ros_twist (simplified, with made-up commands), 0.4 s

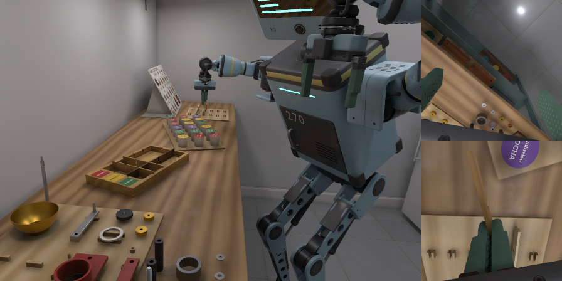R 180 -691 107, -1 -1 -100, 97 -25 0, 3. L 385 311 327, 0 0 -100, 0 100 0, 110. Base. Camera 888 750 421, -44 -84 -31, -89 45 5

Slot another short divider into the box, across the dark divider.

right_twist: {linear: {x: 0.162, y: 0.184, z: 0.003}, angular: {x: 0.00, y: -0.01, z: 0.34}}
right_gripper: {position: 0.000}
left_twist: {linear: {x: 0.000, y: 0.000, z: 0.000}, angular: {x: 0.00, y: 0.00, z: 0.00}}
left_gripper: {position: 0.110}
cmd_vel: {linear: {x: 0.000, y: 0.000}, angular: {z: 0.000}}
